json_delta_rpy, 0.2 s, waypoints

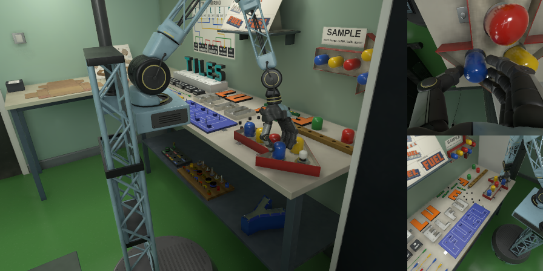R 521 -217 90, 3 -23 -97, 100 0 3, 50, tips 0 -36 176, 30 31 178, 0 37 179, -30 32 178. Camera -162 -1074 630, 34 84 -42, 92 -39 -4

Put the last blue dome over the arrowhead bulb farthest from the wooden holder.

{"arm": {"position": {"x": -0.9, "y": 0.2, "z": -6.1}, "grip": 0.23, "thumb": {"thumb_x": 0.0, "thumb_y": 3.0, "thumb_z": -0.5}, "index": {"index_x": 0.0, "index_y": -0.7, "index_z": -0.1}, "middle": {"middle_x": 0.0, "middle_y": -5.7, "middle_z": -0.8}, "ring": {"ring_x": 0.0, "ring_y": -0.4, "ring_z": -0.1}}}
